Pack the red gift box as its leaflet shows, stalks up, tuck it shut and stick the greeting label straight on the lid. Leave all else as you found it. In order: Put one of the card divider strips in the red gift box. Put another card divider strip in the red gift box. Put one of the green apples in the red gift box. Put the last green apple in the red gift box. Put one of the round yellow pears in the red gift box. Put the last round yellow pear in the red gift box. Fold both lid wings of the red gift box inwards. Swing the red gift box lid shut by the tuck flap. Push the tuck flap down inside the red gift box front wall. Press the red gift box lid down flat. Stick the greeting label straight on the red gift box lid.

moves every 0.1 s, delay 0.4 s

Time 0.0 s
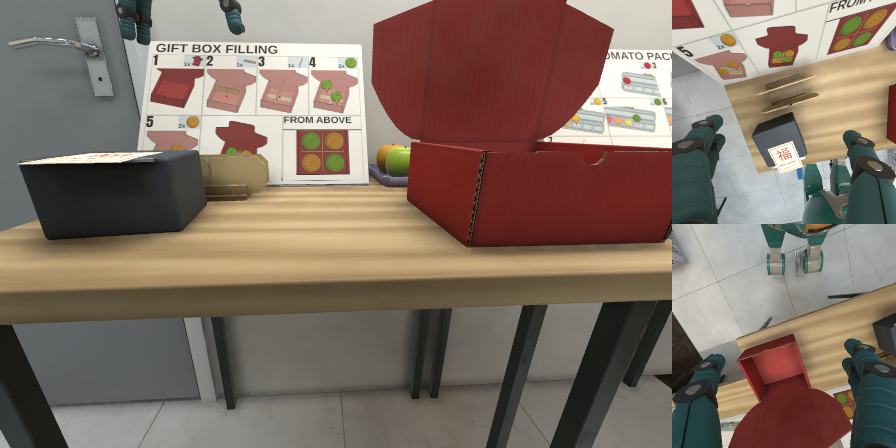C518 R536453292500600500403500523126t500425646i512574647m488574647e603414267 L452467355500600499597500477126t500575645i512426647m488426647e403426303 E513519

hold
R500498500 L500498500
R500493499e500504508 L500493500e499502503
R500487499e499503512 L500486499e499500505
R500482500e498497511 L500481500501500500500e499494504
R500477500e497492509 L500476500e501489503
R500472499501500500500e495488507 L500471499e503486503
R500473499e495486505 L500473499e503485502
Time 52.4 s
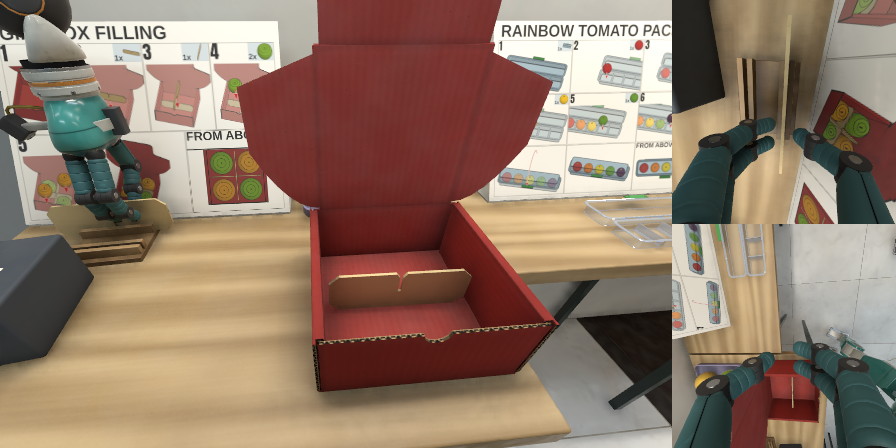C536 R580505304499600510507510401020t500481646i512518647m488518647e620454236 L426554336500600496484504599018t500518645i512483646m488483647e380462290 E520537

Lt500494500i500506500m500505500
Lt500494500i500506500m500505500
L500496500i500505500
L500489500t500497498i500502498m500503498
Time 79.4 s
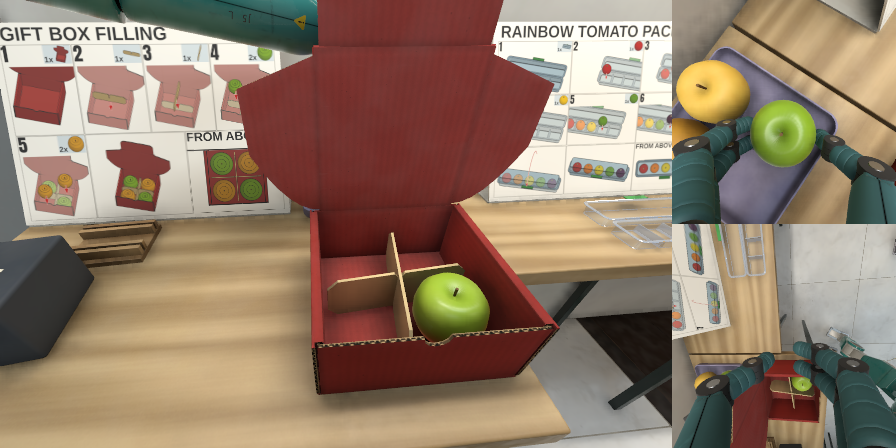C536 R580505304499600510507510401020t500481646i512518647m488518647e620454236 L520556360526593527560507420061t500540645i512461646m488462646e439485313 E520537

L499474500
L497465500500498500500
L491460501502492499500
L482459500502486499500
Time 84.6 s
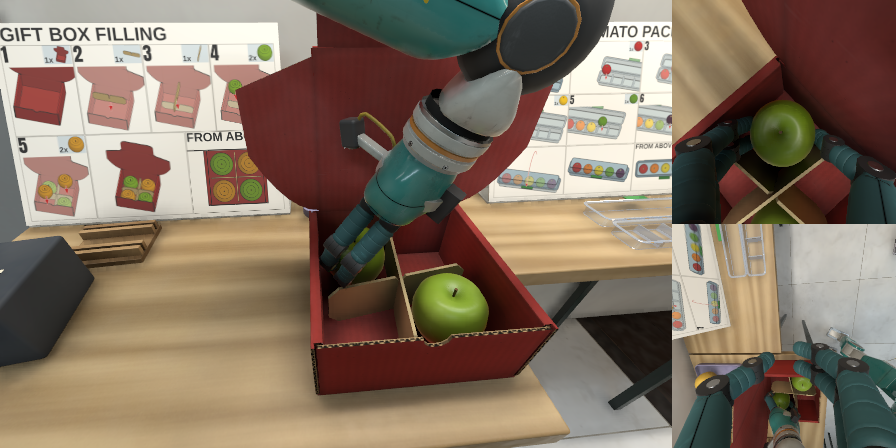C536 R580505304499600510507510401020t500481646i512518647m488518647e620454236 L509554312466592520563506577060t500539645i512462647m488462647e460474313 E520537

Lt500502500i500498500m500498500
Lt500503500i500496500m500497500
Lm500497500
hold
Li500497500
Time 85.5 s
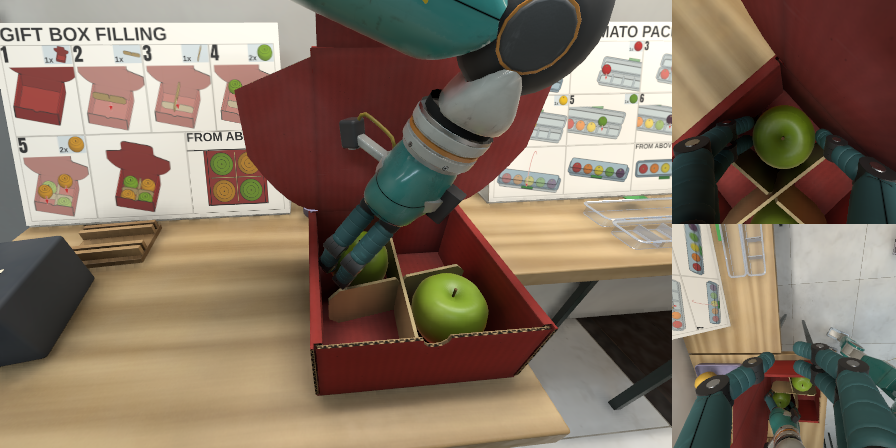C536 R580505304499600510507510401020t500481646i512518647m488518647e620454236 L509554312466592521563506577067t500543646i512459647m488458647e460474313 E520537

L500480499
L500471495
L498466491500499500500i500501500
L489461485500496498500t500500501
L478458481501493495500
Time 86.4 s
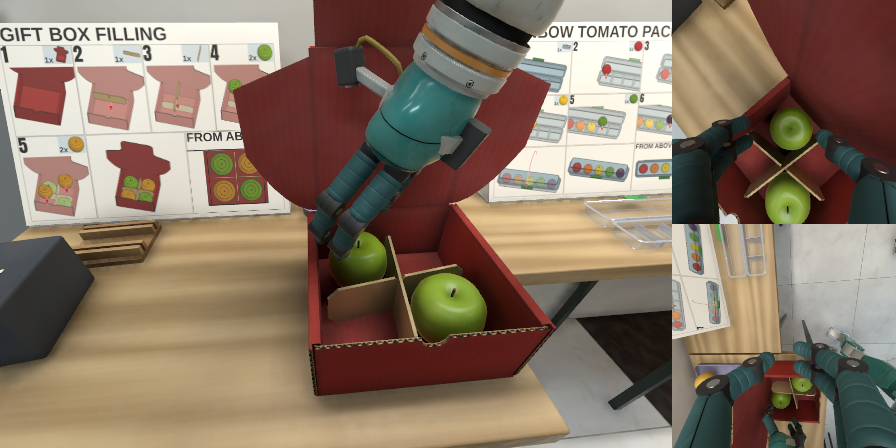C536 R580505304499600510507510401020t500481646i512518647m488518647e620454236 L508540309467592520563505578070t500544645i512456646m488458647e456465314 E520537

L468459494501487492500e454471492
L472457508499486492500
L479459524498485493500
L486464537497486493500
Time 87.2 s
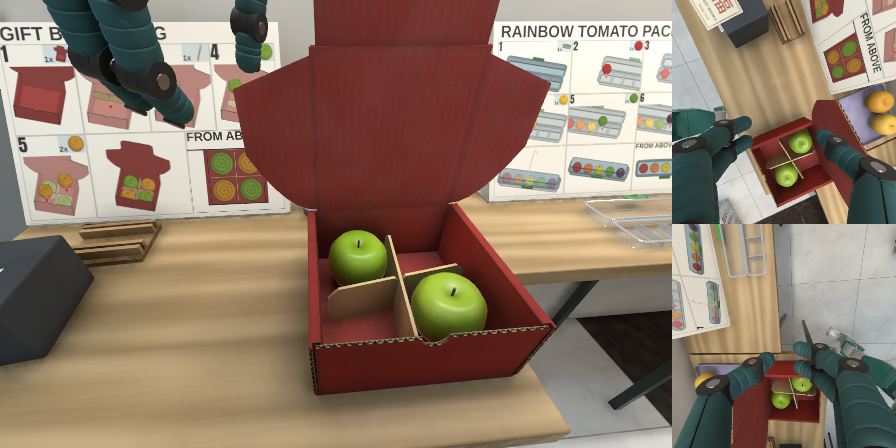C536 R580505304499600510507510401020t500481646i512518647m488518647e620454236 L482503302484597516530489595069t500544646i512457647m488458647e419444311 E520537

L512512552502491489500e502510503
L515517551503492489500
L517520549503492489500
L518524546502491489500
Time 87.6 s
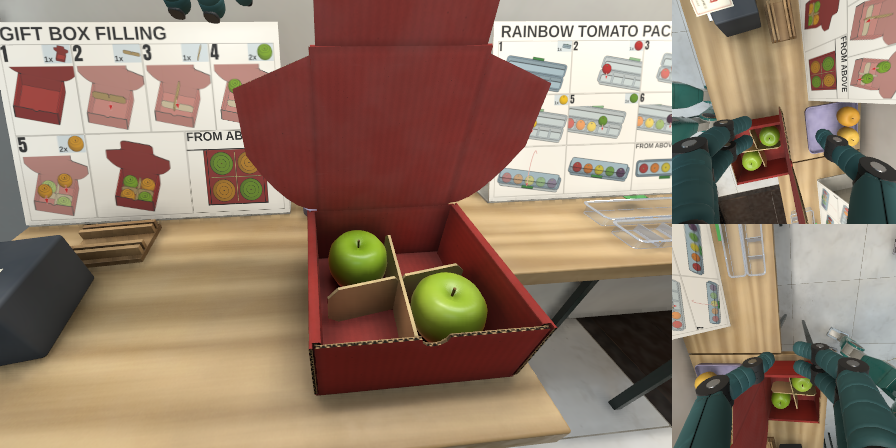C536 R580505304499600510507510401020t500481646i512518647m488518647e620454236 L481495323494599510510491599069t500544646i512457647m488458647e411444308 E520537

L521527543501489490500
L523530540500486490500
L525534536499484490500
L526537533498484491500
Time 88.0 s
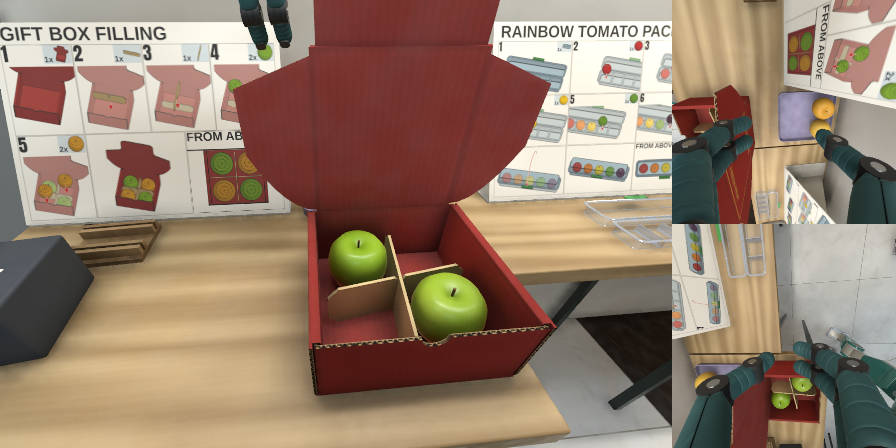C536 R580505304499600510507510401020t500481646i512518647m488518647e620454236 L487501344509599512495488599069t500544646i512457647m488458647e413449310 E520537

L528538530498484491500
L529538530499484491500
L528539529499484491500
L527537528498485491500
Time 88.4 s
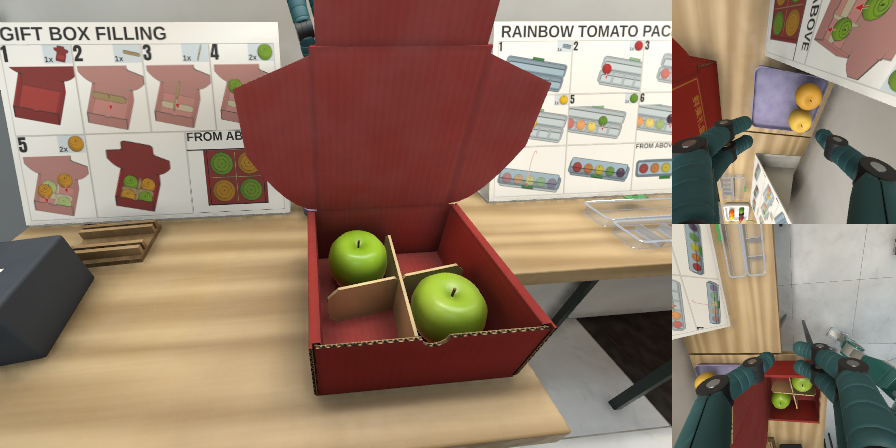C536 R580505304499600510507510401020t500481646i512518647m488518647e620454236 L495511360519597514477491597069t500544646i512457647m488458647e421458314 E520537

L523531523499487492500
L519523517500490494500
L512514510500494497500
L506507504
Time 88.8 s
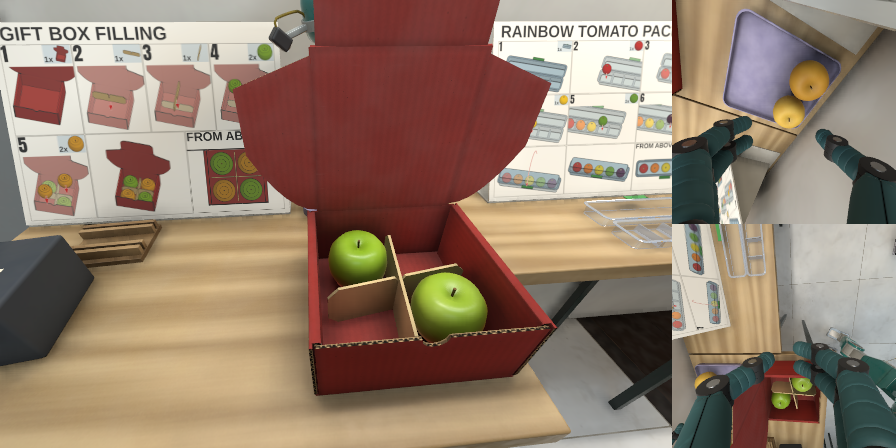C536 R580505304499600510507510401020t500481646i512518647m488518647e620454236 L507529375529594516452500588069t500544646i512457647m488458647e436469316 E520537

hold
hold
L500500500
hold
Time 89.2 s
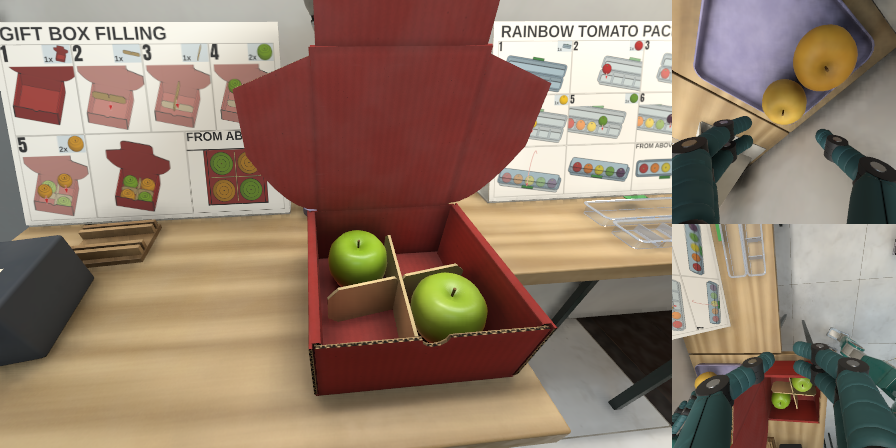C536 R580505304499600510507510401020t500481646i512518647m488518647e620454236 L515540383534592518439507579069t500544646i512457647m488458647e448476314 E520537

L500502500t500504500i500496500m500496500
L502511498500499499500
L502521497i500497500
L502525497
L501524499
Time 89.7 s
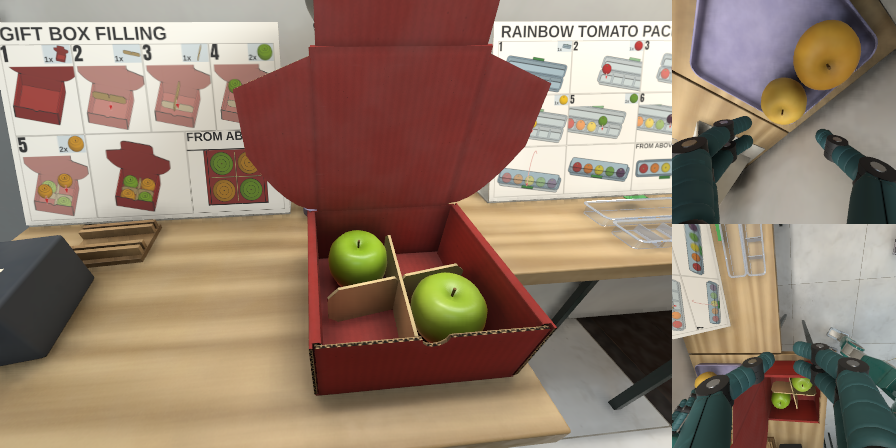C536 R580505304499600510507510401020t500481646i512518647m488518647e620454236 L515540383534592519439506579069t500544646i512457647m488457647e449476314 E520537

L501524499
L501522500
L501513500
hold
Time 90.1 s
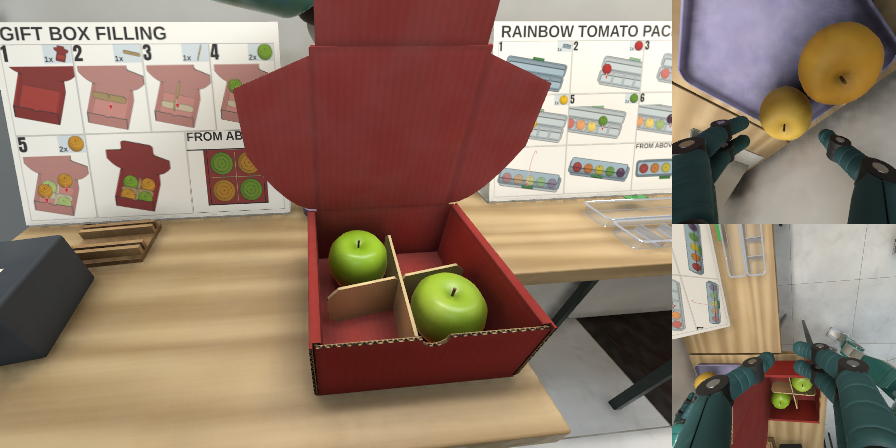C536 R580505304499600510507510401020t500481646i512518647m488518647e620454236 L516548382535592519439507579076t500548646i512454647m488454647e450480313 E520537

hold
hold
Lt500496500i500504500m500504500
Lt500488500i500512500m500512500
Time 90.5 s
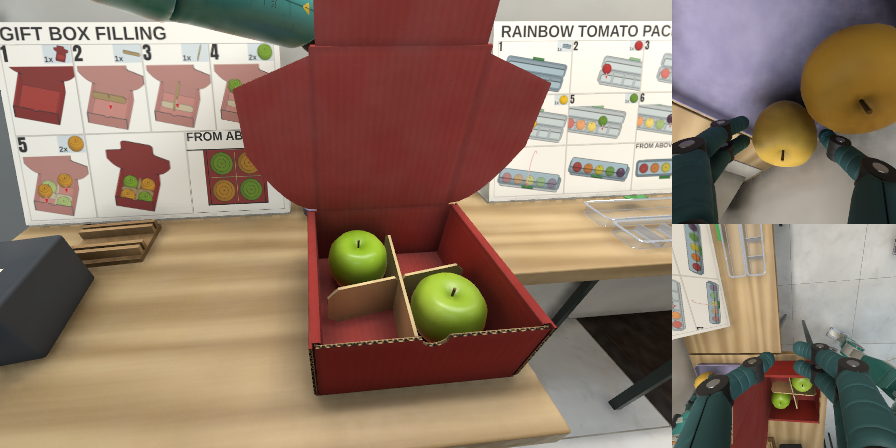C536 R580505304499600510507510401020t500481646i512518647m488518647e620454236 L516556382535592519439507579076t500548646i512454647m488454647e453485312 E520537

Li500512500
L500500500t500493500i500511500m500511500
Lt500496499i500501499m500502499
Lt500488498i500506499m500507499
Lt500480496i500511498m500512498
L500500500i500513498m500513498
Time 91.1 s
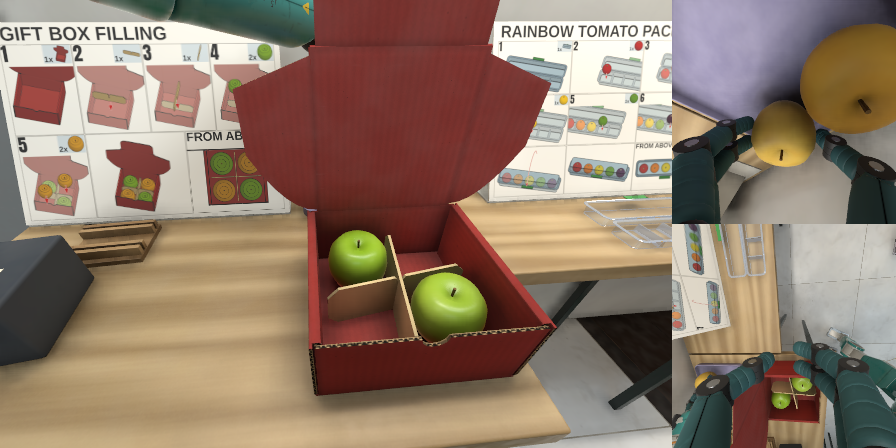C536 R580505304499600510507510401020t500481646i512518647m488518647e620454236 L516556382535592519439507579064t500542646i512461647m488460647e453485312 E520537

Lt500479496i500517497m500518497
Li500518497m500519497
Lt500480496
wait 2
L500493500
L500485500
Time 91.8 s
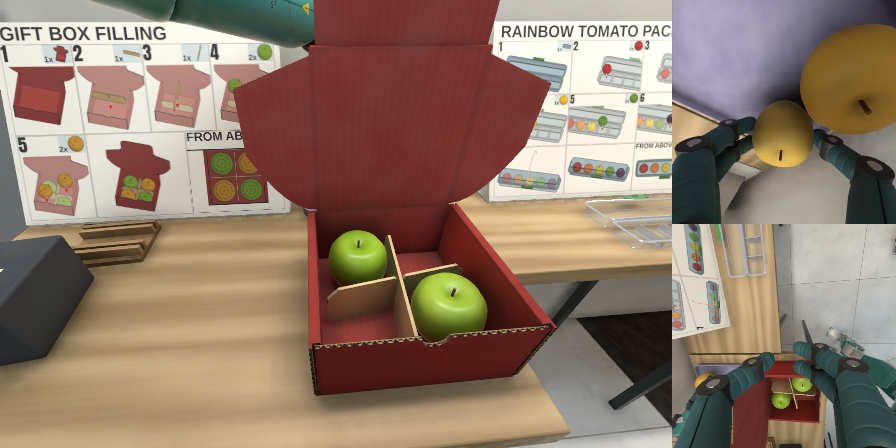C536 R580505304499600510507510401020t500481646i512518647m488518647e620454236 L516556382535592519439507579057t500538645i512464646m488463647e453485312 E520537

L499475499
L498468495
L496466483498499499500
L493468470497499498500
L489470461496499498500
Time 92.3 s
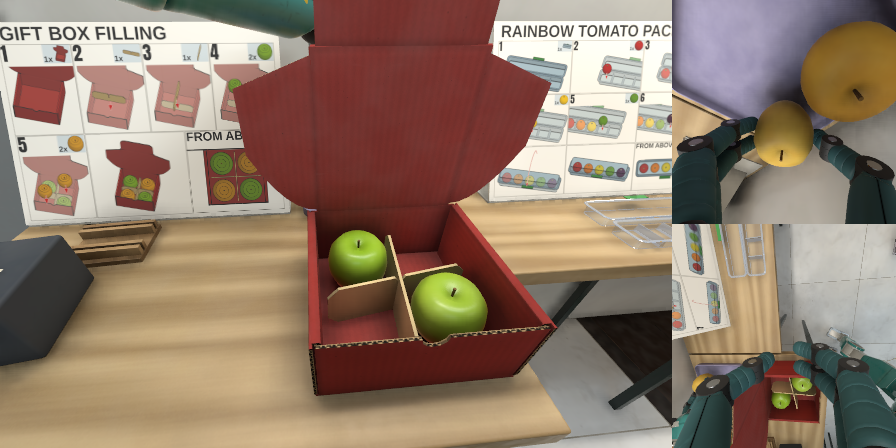C536 R580505304499600510507510401020t500481646i512518647m488518647e620454236 L516552382535592519439507579056t500537645i512465646m488464647e452483312 E520537

L487470458495499498500
L479474459496498498500
L469481462
L459489469498499499500e450485487
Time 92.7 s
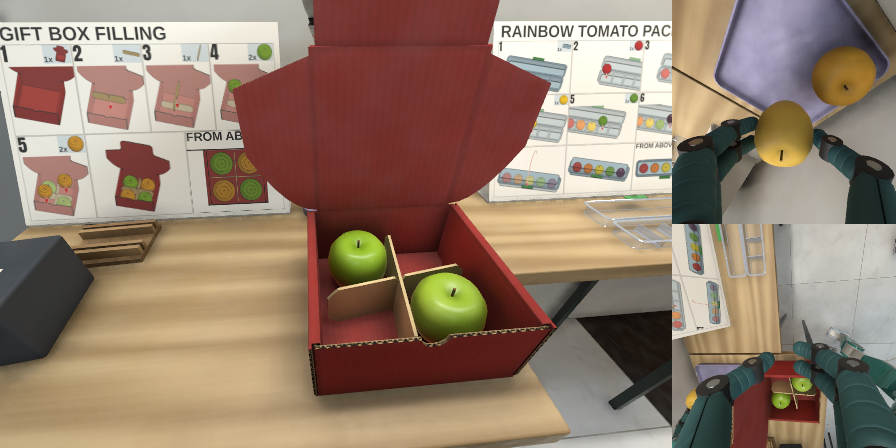C536 R580505304499600510507510401020t500481646i512518647m488518647e620454236 L514538373536592518438509578055t500537645i512465646m488464647e439476315 E520537

L453496476499499500500
L450500479500498500500
L450501479
L450500479500499501500
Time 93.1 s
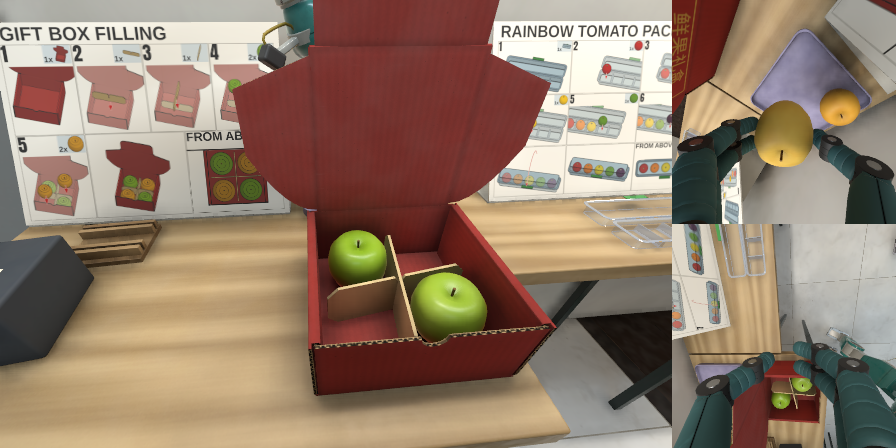C536 R580505304499600510507510401020t500481646i512518647m488518647e620454236 L505529359537592516436512576055t500537645i512465646m488464647e419469313 E520537

L450500480500499501500
L452501477500498501500
L456501471500498501500
L466501463497500500500
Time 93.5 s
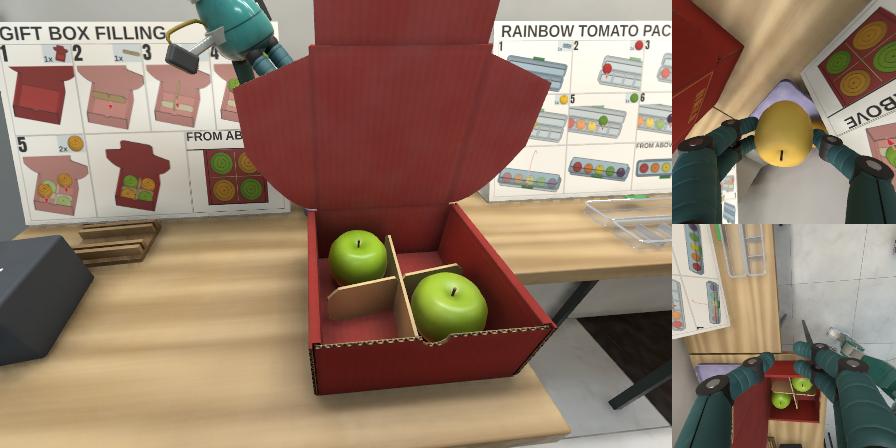C536 R580505304499600510507510401020t500481646i512518647m488518647e620454236 L482528348536591517434512574055t500537645i512465646m488464647e398464304 E520537

L477502455492501500500
L491503451489501500500
L503502450488501499500
L518500453489501500500
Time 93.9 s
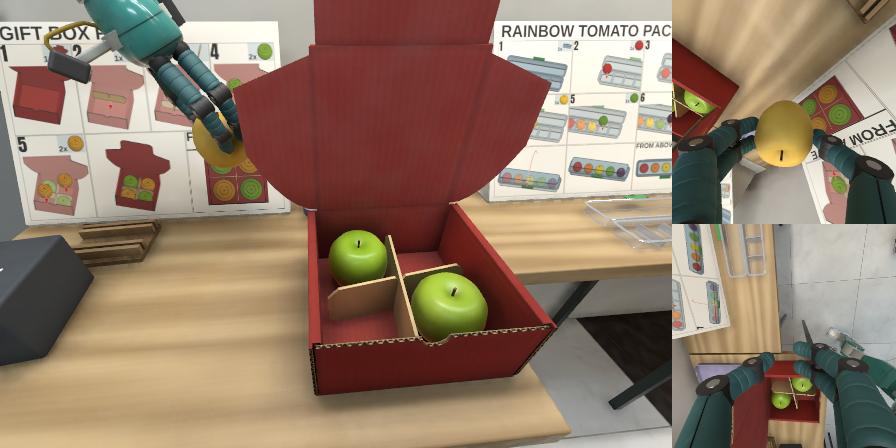C536 R580505304499600510507510401020t500481646i512518647m488518647e620454236 L462528337535592519432511573055t500537645i512465646m488464647e382457291 E520537

L530499458492500502500e512508517
L540497467495499504500e524515531
L546496475497499505500e535521540
L550497480498499505500e546525544
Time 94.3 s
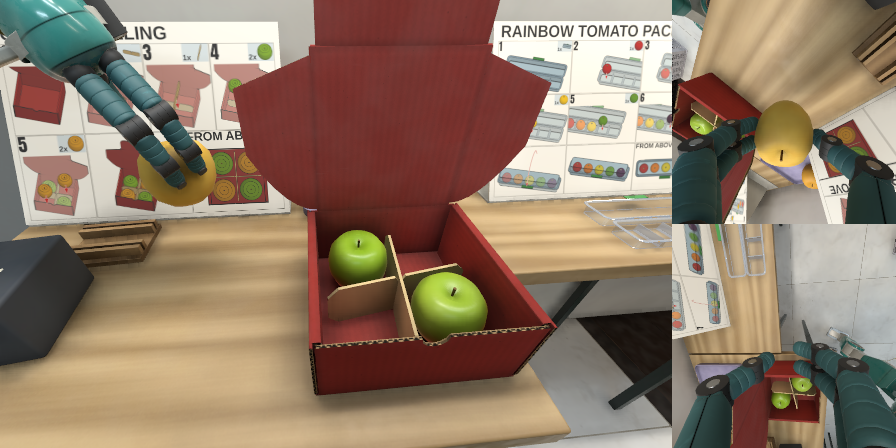C536 R580505304499600510507510401020t500481646i512518647m488518647e620454236 L459529318536593506433521572055t500537645i512465646m488464647e375451282 E520537

L552496485499498505500e554522543
L553498491501498503500e558519537
L553502498503498501500e559517530
L552504506507498499500e555514522
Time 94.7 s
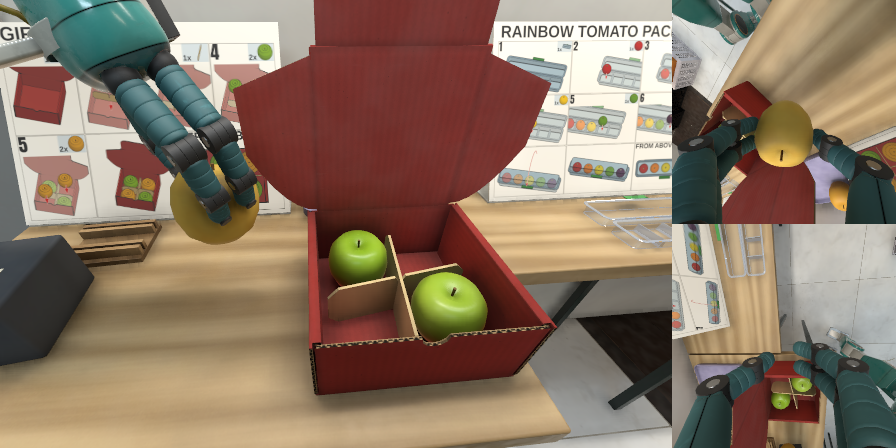C536 R580505304499600509507509401020t500481646i512518647m488518647e620454236 L478528302530595499431523569055t500537645i512466646m488465647e385457294 E520537

L550507513510498498500
L548508518512498497500
L546509520512498497500
L539508518510499497500
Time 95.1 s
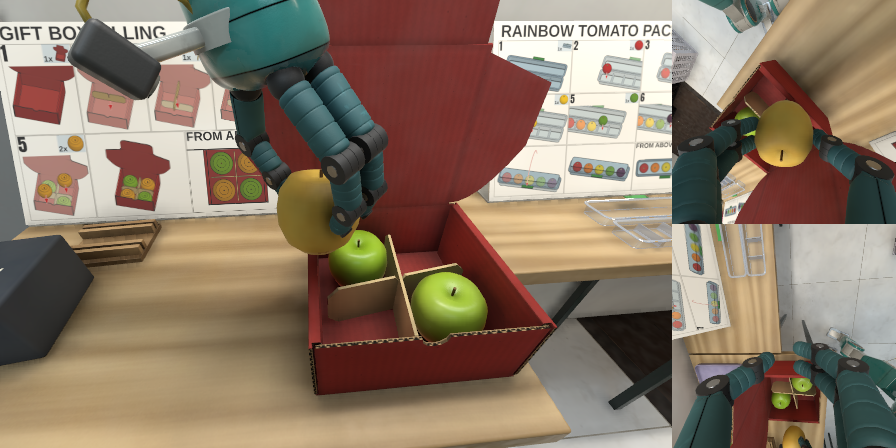C536 R580505304499600510507510401020t500481646i512518647m488518647e620453236 L500528300526596502428518567055t500537645i512466646m488465647e409466310 E520537

L530506515507499497500
L518504510505499498500
L508502505e508498500
L502500502
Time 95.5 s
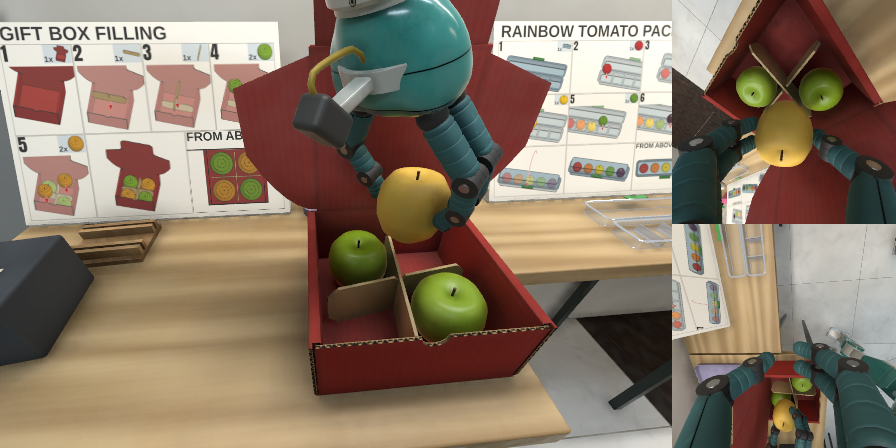C536 R580505304499600510507510401020t500481646i512518647m488518647e620454236 L519532306529594517427510567055t500537645i512466646m488465647e430472315 E520537

hold
hold
L500500500501500500500
L500499500
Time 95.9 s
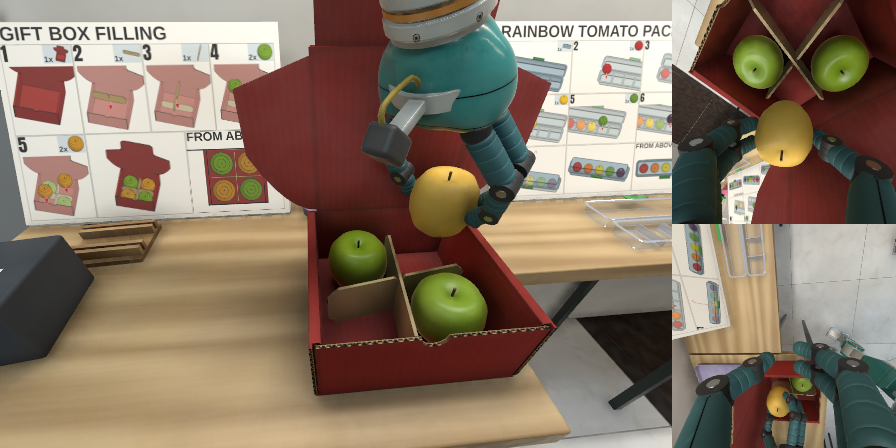C536 R580505304499600510507510401020t500481646i512518647m488518647e620454236 L528534311530592524426507567055t500537645i512466646m488465647e438474315 E520537

hold
L500500500
L499508504
L498519508
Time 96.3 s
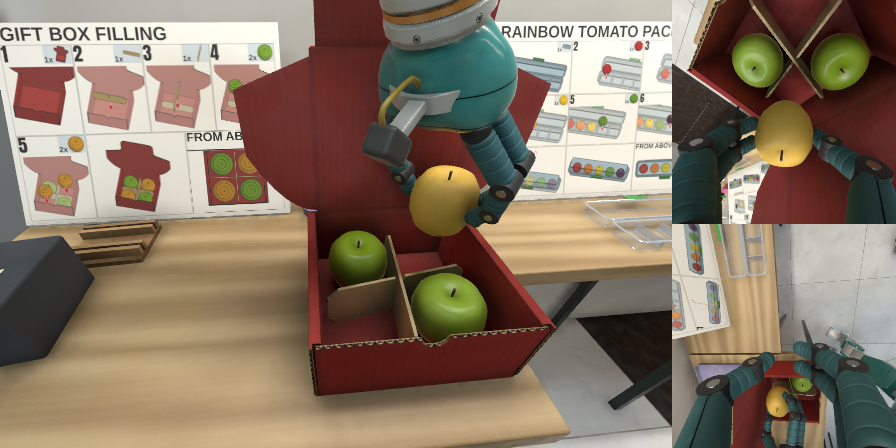C536 R580505304499600510507510401020t500481646i512518647m488518647e620454236 L528534311531592525426506567055t500537645i512466646m488465647e438474315 E520537

L497526509
L498527506
L500521501
L501514496
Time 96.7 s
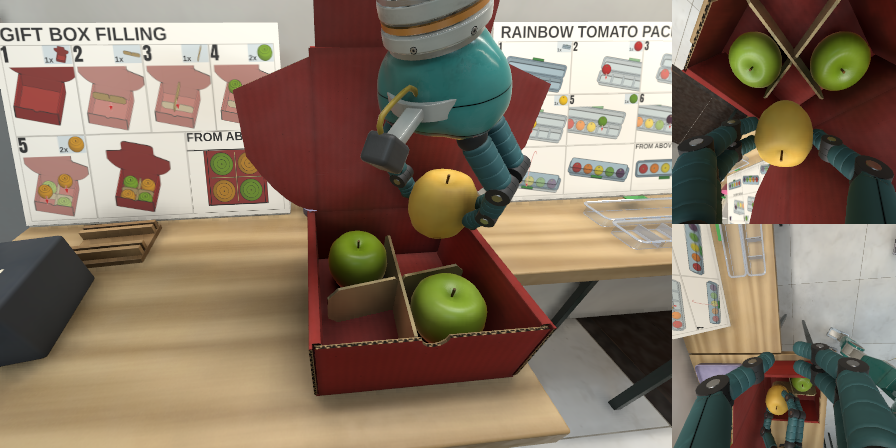C536 R580505304499600510507510401020t500481646i512518647m488518647e620454236 L528536312530592525426506567055t500537645i512466646m488465647e438474315 E520537

L500507494
L500503493
L500501495
L500501499
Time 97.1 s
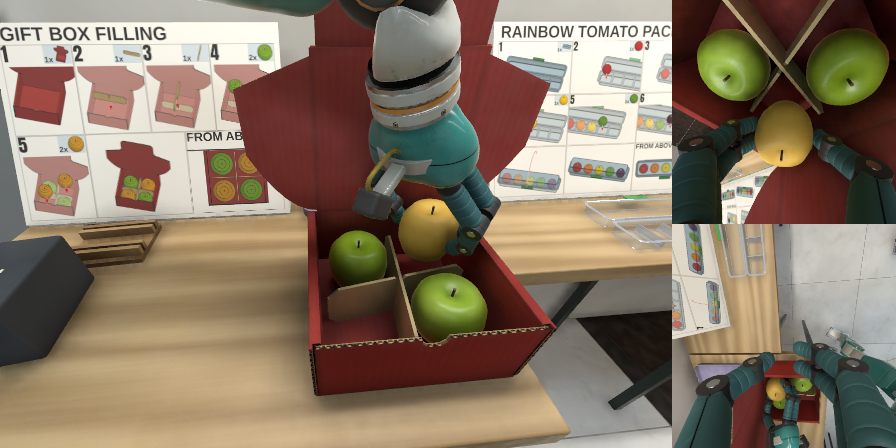C536 R580505304499600510507510401020t500481646i512518647m488518647e620454236 L527546314530592525426506567055t500537645i512466646m488465647e437481314 E520537

L500501504e499496501
L499501508
L499504507
L500510503
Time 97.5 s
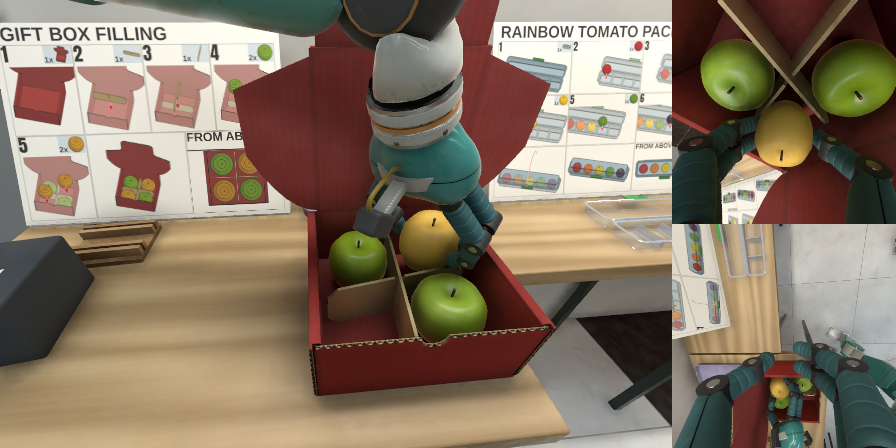C536 R580505304499600510507510401020t500481646i512518647m488518647e620454236 L527548312530592525426506567055t500537645i512466646m488465647e438483313 E520537

L500512501
L500512501
L499509500
L499507498i500512498
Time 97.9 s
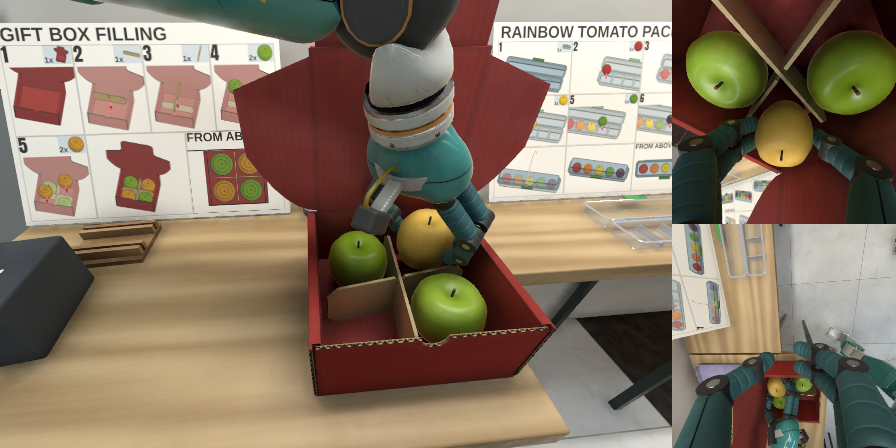C536 R580505304499600510507510401020t500481646i512518647m488518647e620454236 L527550314530592525426506567055t500537645i512466646m488465647e437482313 E520537

hold
hold
hold
hold
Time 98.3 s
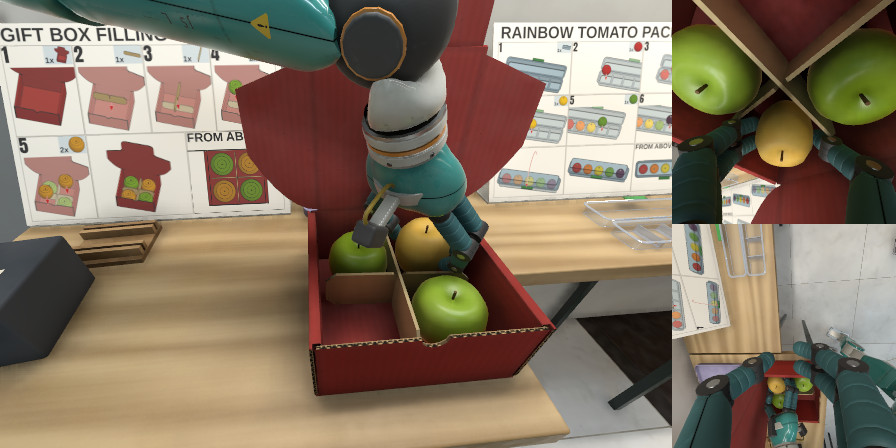C536 R580505304499600510507510401020t500481646i512518647m488518647e620454236 L527553315531592525426506567054t500537645i512466646m488465647e437485313 E520537

L500501500t500483497i500511499m500512498
Lt500493499i500504499m500505499
L500501499500500500500t500501500i500499500m500499500
Lt500502500i500498500m500498500
Lt500503500i500497500m500497500
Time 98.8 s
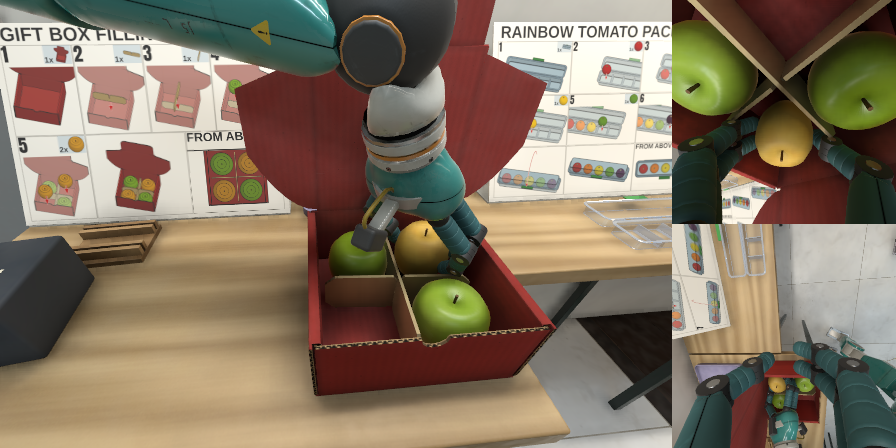C536 R580505304499600510507510401020t500481646i512518647m488518647e620454236 L527554314531592525426506567054t500537645i512466646m488465647e437485313 E520537

Lt500502500i500497500m500497500
hold
Li500497500m500497500
Lt500501500
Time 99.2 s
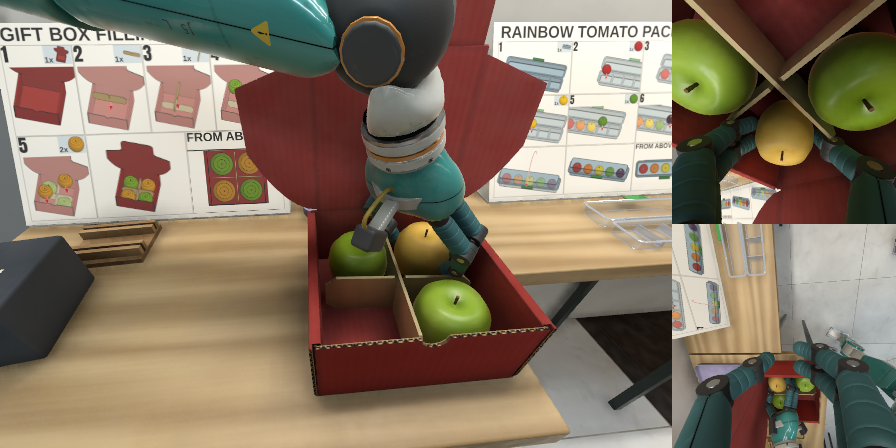C536 R580505304499600510507510401020t500481646i512518647m488518647e620454236 L527554314531592525426507567058t500540645i512464646m488463647e437486313 E520537

L501500500m500497500
L501498500i500498500
L500491500t500501500i500498500m500497500
L500482500t500501499
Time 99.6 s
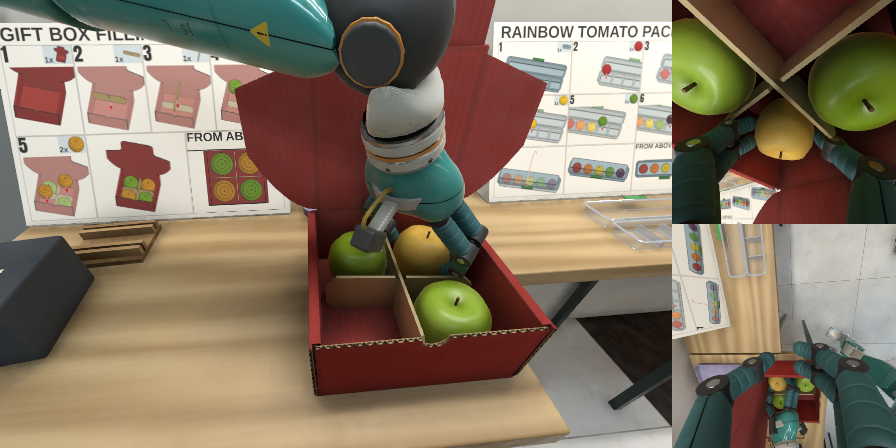C536 R580505304499600510507510401020t500481646i512518647m488518647e620454236 L527554314531592525426507567061t500541645i512463646m488462647e437486313 E520537

L501472497m500497500e501482505
L500466492500500501500t500499500m500499500
L492462486499504503500
L481460481497508506500m500501500
